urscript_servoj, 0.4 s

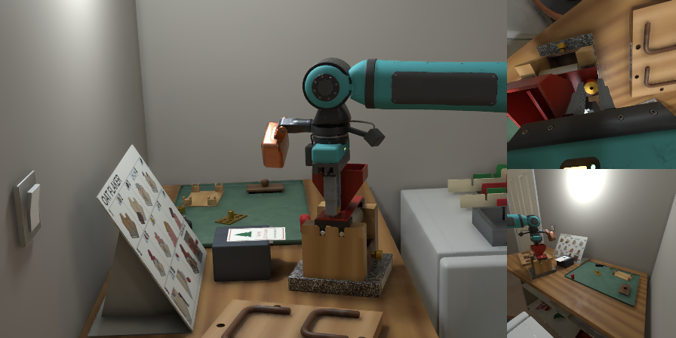R joints 11 -15 103 0 92 3, 492 -81 165, -1 1 -100, 25 97 1, 22. Base. Camera 557 1390 616, 5 -97 -25, -100 -4 -5
servoj([0.1901, -0.2574, 1.7958, 0.0065, 1.6093, 0.0602])
rq_move(204)
set_base([0.000, 0.000, 0.0000])

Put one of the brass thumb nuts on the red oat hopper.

servoj([0.1911, -0.2580, 1.8020, 0.0097, 1.5988, 0.8050])
rq_move(218)
set_base([0.000, 0.000, -0.0001])
